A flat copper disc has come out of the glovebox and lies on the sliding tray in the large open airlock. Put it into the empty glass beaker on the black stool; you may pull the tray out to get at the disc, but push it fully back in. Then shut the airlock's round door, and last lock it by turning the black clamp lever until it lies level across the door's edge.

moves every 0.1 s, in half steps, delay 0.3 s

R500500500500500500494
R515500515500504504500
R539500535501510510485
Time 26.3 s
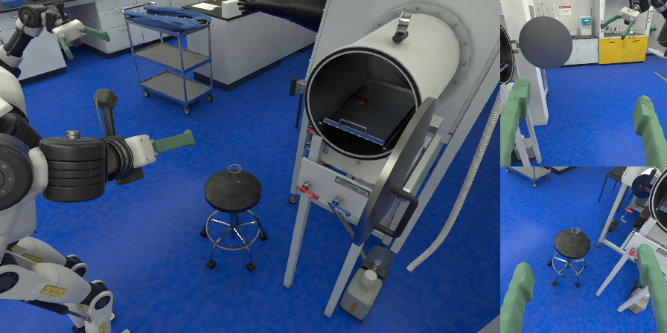C540 R456600382516550585594467501124e398613282 L367599520571507430430520431124e253638554

R564500558500518518500
R585500576500524524487e605458526
R594498588500528526500e618452537
R597500589500530526487e619452547
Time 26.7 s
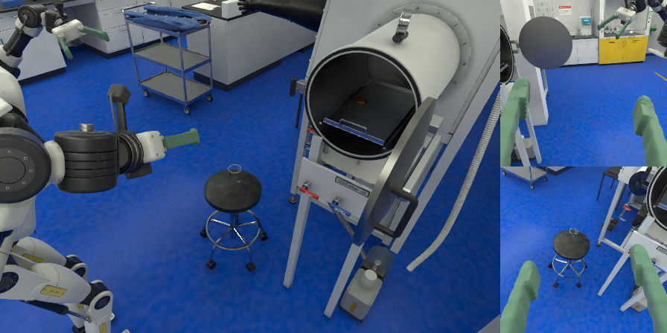C540 R463600389518551584597474494109e407609283 L367599519571507430430521431124e254638554

R595498590502532524500e614456558
R595498590502532524487e613462568
R597502589502534524500e612472580
R597502589504536524485
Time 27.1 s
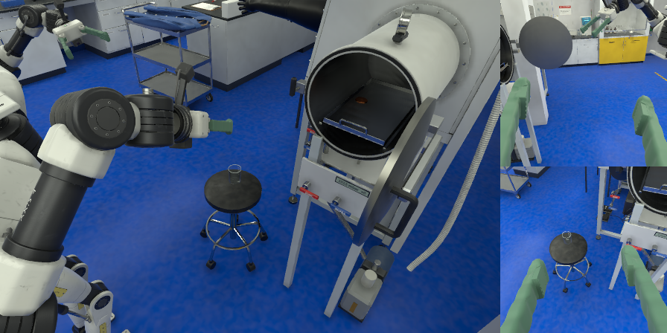C540 R483600408524555580597494475088e433598293 L367598520571507430430521431124e254638554

R599504589504538524500
R598504585506538526483
R600506583508540525500
R602508581512544525488
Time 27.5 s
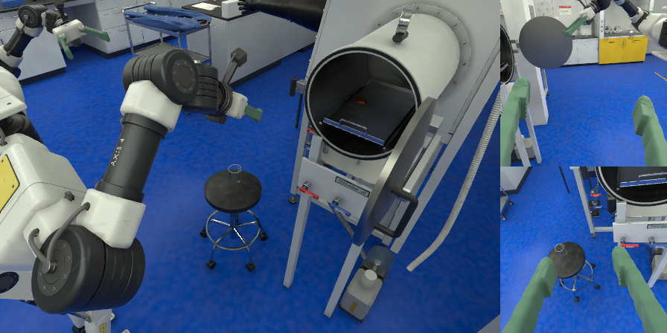C540 R506601429533560573585515450063e456593313 L367599520571507430430520431124e254638554

R603512575514546525500
R603514569518548522500e540500585
R600516563520548522500e531500577
R598516557522548520500e525504570
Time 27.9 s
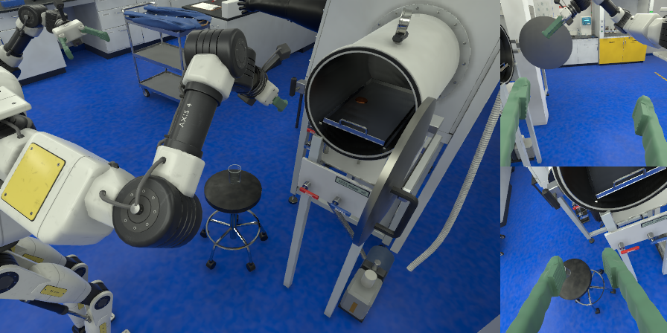C540 R528603446542561567562536430046e471593335 L367599520571507430430520431124e254638554

R595520553524546518500
R595520551526546518497
R595522547526546518500
R593522548526548518500
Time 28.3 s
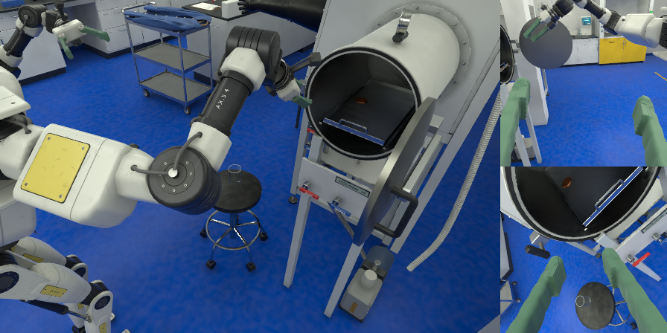C540 R548607459553558561529555422046e476594352 L367599520571507430430520431124e253638554

R591524546526548516500
R587522546527546514500
R584522542527546512500
R584522540527548512500
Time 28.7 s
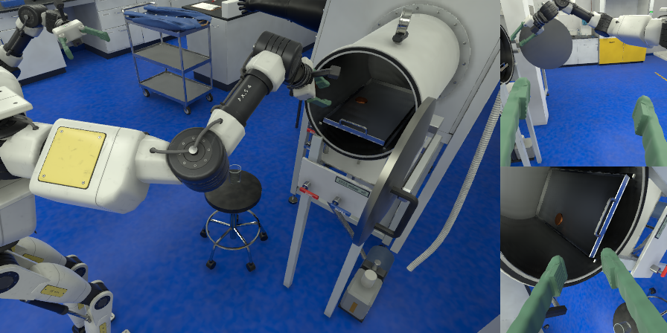C540 R567612469564556552495571429043e479595370 L367599520571507430430520431124e254638554

R574520535525544510500
R559514529523536508500
R538508517514524503500
hold
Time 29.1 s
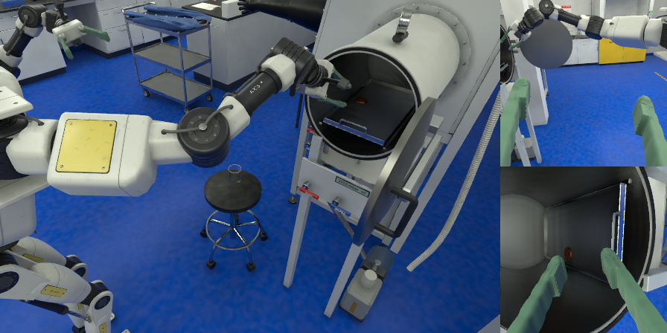C540 R584617477573554541468580449043e479596389 L367599520571507430430520431124e254638554

hold
hold
hold
R502512502e504508500 L502510502e496504502
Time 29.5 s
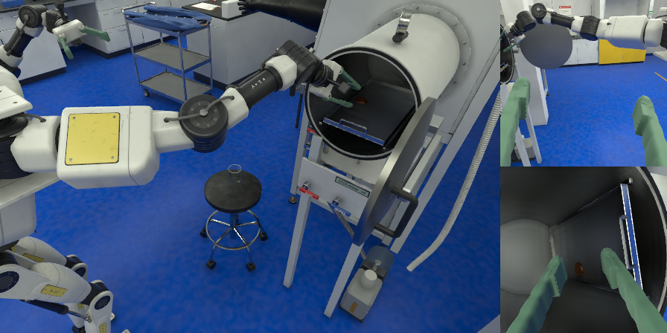C540 R587618479576553537464582455043e478596396 L367599520571507430430520431124e253638554

R502534504500500502500e508532501 L502526504498500502500e489514507
R502556502498500502500e516560499 L502544504e483530512
R502560500e518574494 L502552504498500500500e481540514
R502552500500500500500e517574490 L500552500e483544512
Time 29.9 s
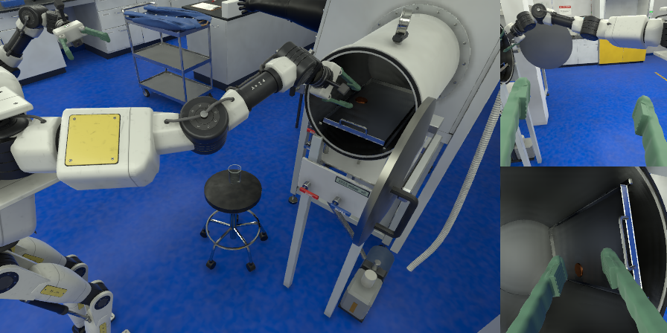C540 R587621479576554537464582455043e478599396 L367601520571507430430520431124e252639554

R500540500e513566493 L498544498e489542511
R500532498e512558495 L498538496e495540511
R500528498e510552497 L498532498e497538510
R500530500e510554497 L498534498e495536511
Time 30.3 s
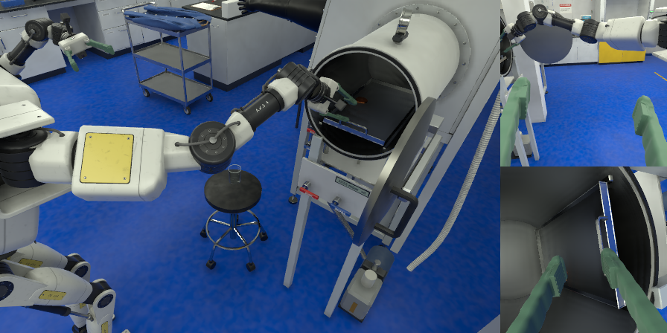C540 R587634479575555537463581454043e482614395 L367613520571507430430519431124e249648557

R500528500502500498500e508556499 L498534500502500498500e495536511
R500518500e508550499 L498526498e497532512
R498502498e504532504 Le499518510
hold
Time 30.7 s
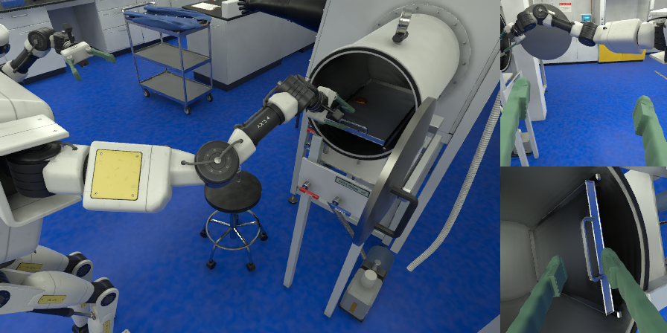C540 R587641479576554537464582455043e484626394 L367621520571507430430520431124e248656559

R500494500
L500502500
L500502500500500500500
R500504502500500500497
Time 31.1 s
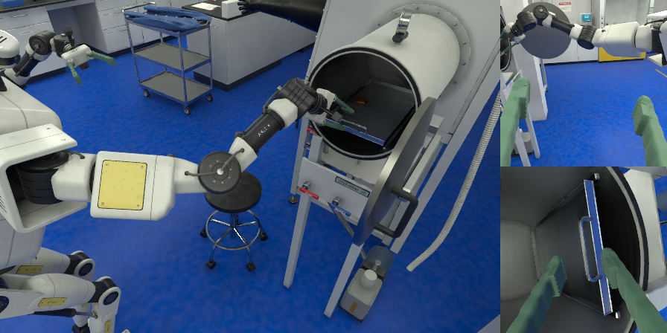C540 R587640479576553538464582455043e484630395 L367621520571507430430520431124e248658560

R507508505
R517514510500500500492
R528522518
R534528525502500500496
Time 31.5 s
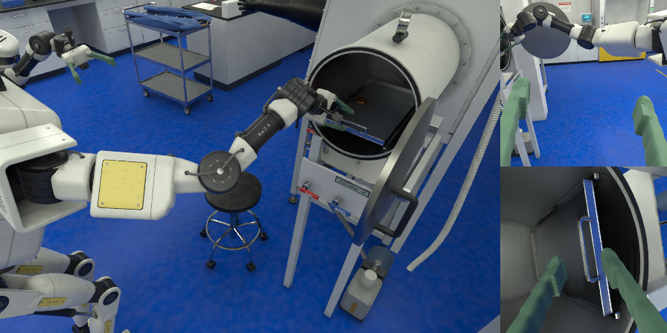C540 R588641479576553537464582455038e484630396 L367621519571507430430521431124e247658560

R534528523
R532526517500502498497
R525518512
R519512510 L500500500
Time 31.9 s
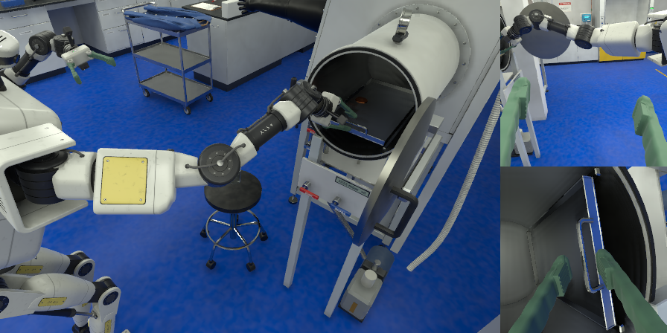C540 R595647484576553538464582456029e483628403 L367621520571507430430520431124e247658560

R511508507
hold
hold
R500500498500500500472
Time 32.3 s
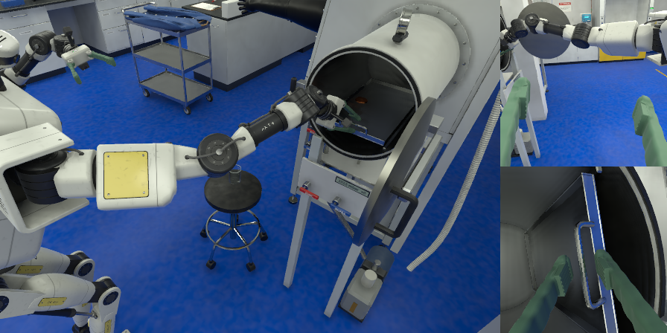C540 R598649486576553537464582456028e482626408 L367621520571507430430520431124e248658560

hold
hold
hold
hold
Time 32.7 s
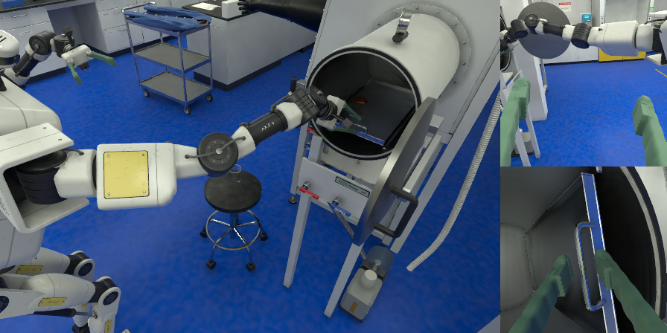C540 R598649486576553537464582456017e482626408 L367621520571507430430520431124e248658560

hold
hold
hold
R482502480
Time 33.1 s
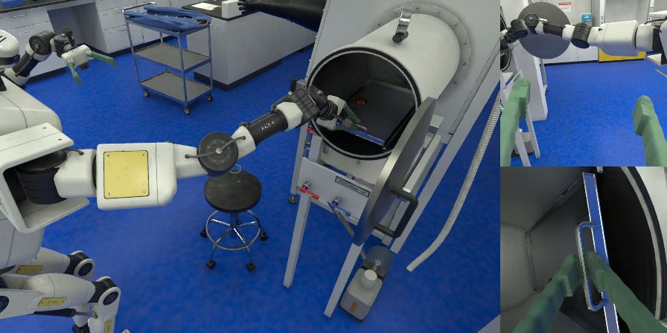C540 R598649486576553537464582456007e482626408 L367621520571507430430520431124e248658560

R464502455
R450502436e515538396
R443502429
R437502424
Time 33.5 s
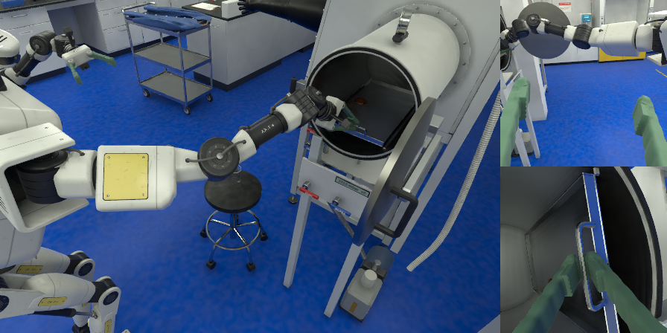C540 R595649481577552537464583456007e484631400 L367622520571507430430520431124e248658560

R432504418
R430504414
R428504412
R428504412
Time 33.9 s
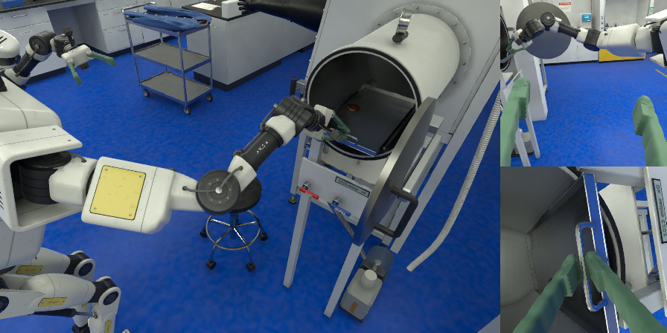C540 R582649465577552537465583457007e484637377 L367621520571507430430520431124e248658560

R430504412
R430504412
R430504412
R434504420
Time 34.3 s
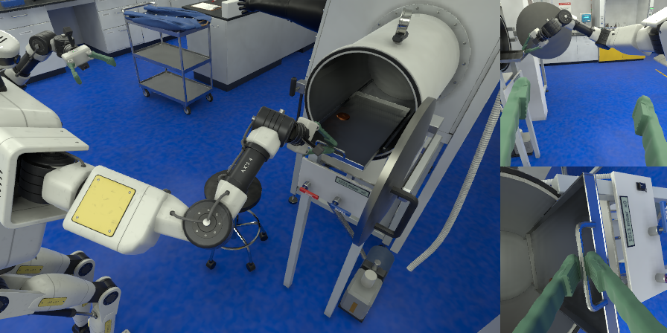C540 R565649445577552538465583457007e480636355 L367621520571507430430520431124e248658560

R446504433
R464504457
hold
R498504498
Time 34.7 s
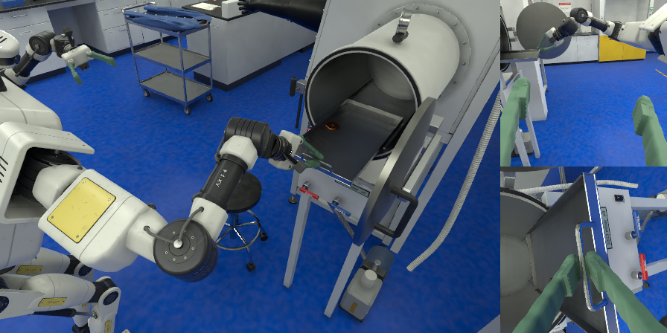C540 R554649430577552538465583457007e472626334 L367621519571507430430520431124e248658560

hold
R500504500500500500517
hold
hold
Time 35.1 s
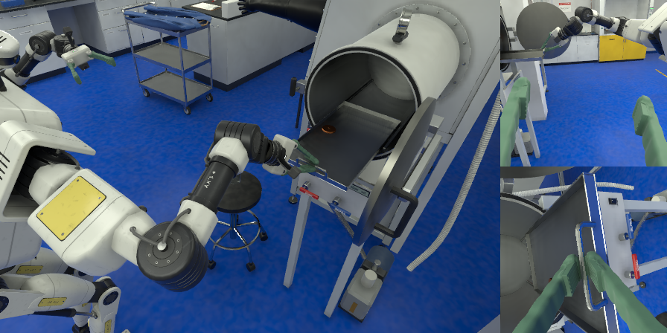C540 R552649428577553537465583456007e470623331 L367621520571507430430520431124e248658560

hold
R500498500500500500506
R492490497
R479480490500500500514
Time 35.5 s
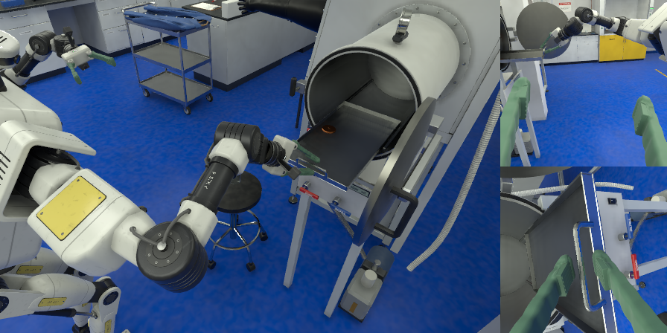C540 R552649428576553537465583456026e470623330 L367621520571507430430520431124e248658560

R475462488
R477442494500500500515
R502440518496496498500e533530551
R533454549489490495500e550548588
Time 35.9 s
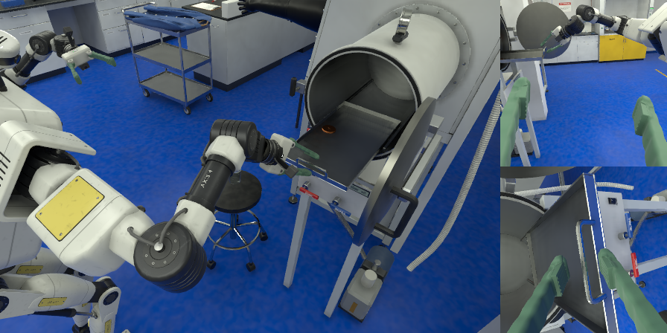C540 R548643426577552537465583456046e469621329 L367621519571507430430520431124e248658560

R553474575481484492505e554546611
R560492589473478490500e546524608
R559500595469476487506e535496597
R555510595465476487500e529484598
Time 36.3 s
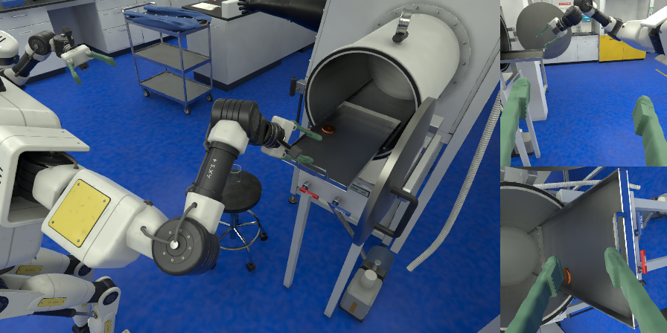C540 R555635437575553540473579446057e477629345 L367621519571507430430520431124e248658560

R553514594459478488504e526484610
R551520596455478490500e520476625
R545528594453478494500e510466632
R538524587455482494500e501458622
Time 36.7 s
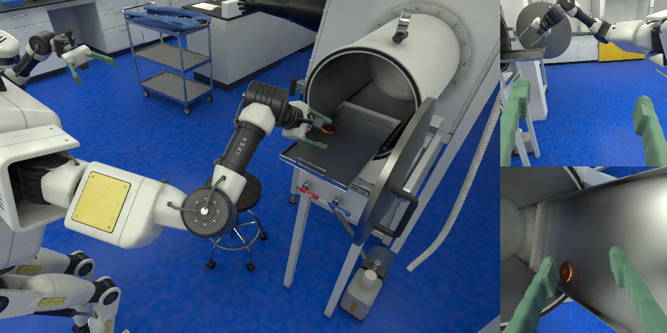C540 R566637457572559537490562422067e484626367 L367621519571507430430520431124e248658560

R531522577455484494500e493452619
R524518566459486494500e484456612
R520514560463486495500
R519516556463488495500
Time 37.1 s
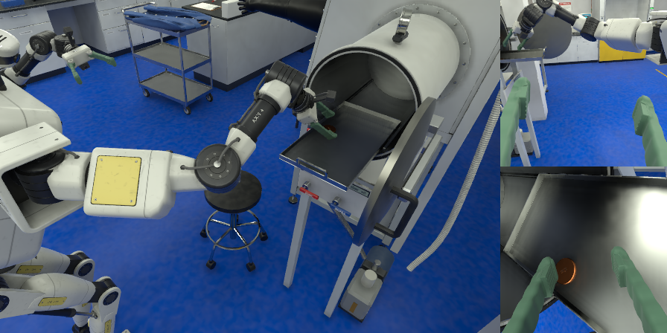C540 R574642475569568527504533406067e485618394 L367621520571507430430520431124e248658560

R517514553465490493500
R513514549469490493500e457476600
R507510533477492494500
hold
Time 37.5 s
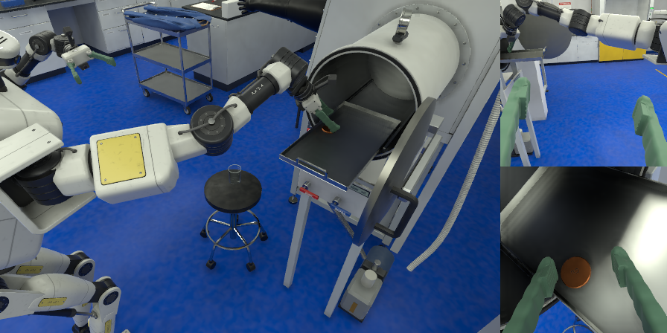C540 R577645486568571516512511401067e477608418 L367621520571507430430520431124e248658560

hold
R504500498
R502500500500500500496
R502506502
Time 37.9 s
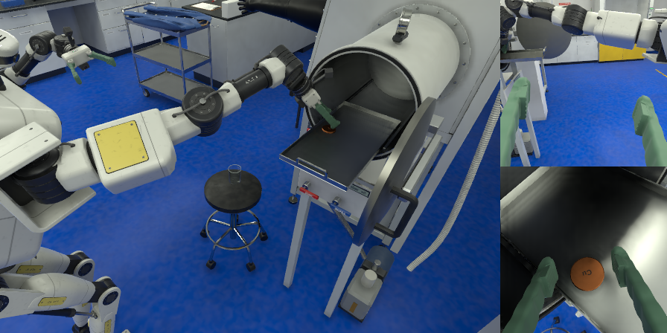C540 R578647490570571512516501401067e473606427 L367621520571507430430520431124e247658560

R506516501500500498493
R508526499
R508530497498500500500
R506528499
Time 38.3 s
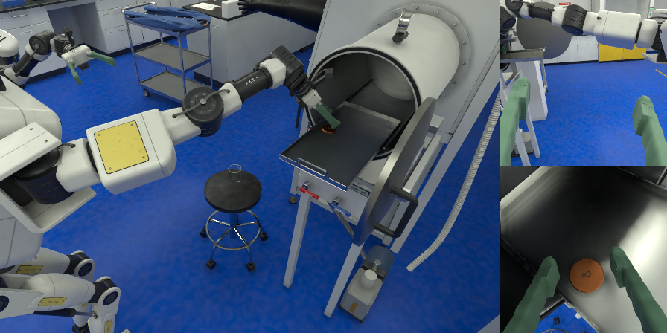C540 R579649490570570512516500401060e473607427 L367621520571507430430520431124e247658560

R502524502
R500518502
R500516500
R500512498
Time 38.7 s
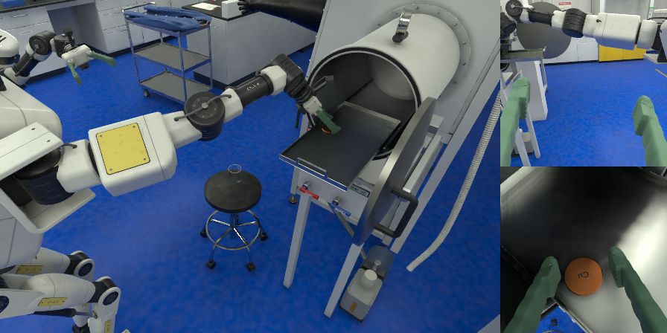C540 R580654490570571511516500401060e473610428 L367621520571507430430520431124e247658560

R500508498500500500500
hold
hold
R502508500500500502460
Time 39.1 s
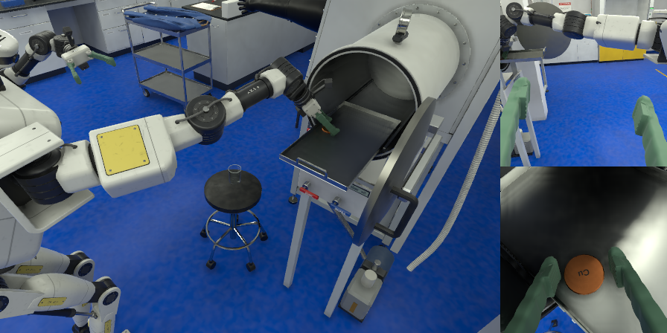C540 R580655490570570511516500401060e474612426 L367621520571507430430520431124e247658560

R502508498500500502490
R502508500500500500490
R500508502500500500460
R500508502500500502490
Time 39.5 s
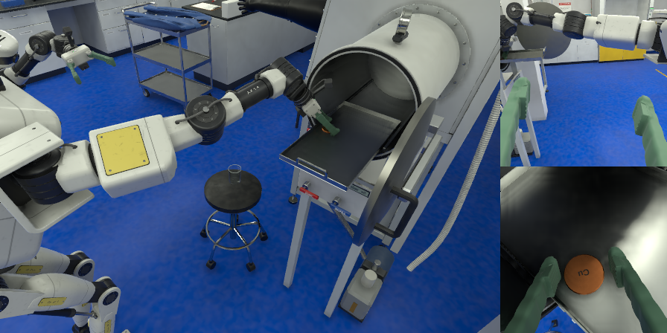C540 R580655490570570511516500401056e474612426 L366621520571507430430520431124e247658560

R500508502500500502490
R500508502500500500490
hold
hold
